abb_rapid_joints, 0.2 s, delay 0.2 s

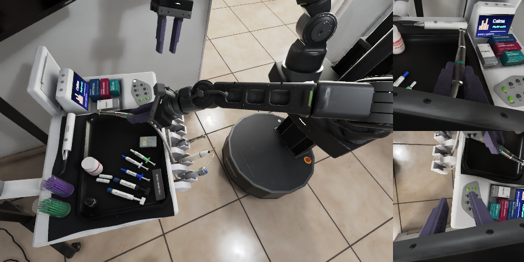R joints 29 23 29 80 -15 63 -102, 611 -275 954, 28 26 -92, 93 15 33, 38. L joints -10 62 21 70 -90 17 54, 770 -134 845, 71 -40 -58, -51 -86 -3, 20. Torso joints 436. Camera 767 231 1364, -27 -41 -87, -91 40 10
T_ROB_R: MoveAbsJ [28.9,22.6,29.1,80.1,-15.5,63.5,-102.5], vmax, fine, tool0;
T_ROB_R: g_MoveTo 38.3;
T_ROB_L: MoveAbsJ [-10.1,62.1,21.2,69.8,-90.0,16.9,53.6], vmax, fine, tool0;
T_ROB_L: g_MoveTo 19.9;
Set_torso [436.1];

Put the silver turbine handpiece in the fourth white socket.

T_ROB_R: MoveAbsJ [20.8,26.8,28.6,78.1,-19.7,62.4,-94.0], vmax, fine, tool0;
T_ROB_L: MoveAbsJ [-2.6,55.9,20.4,79.9,-99.8,-0.4,50.3], vmax, fine, tool0;
T_ROB_L: g_MoveTo 7.0;
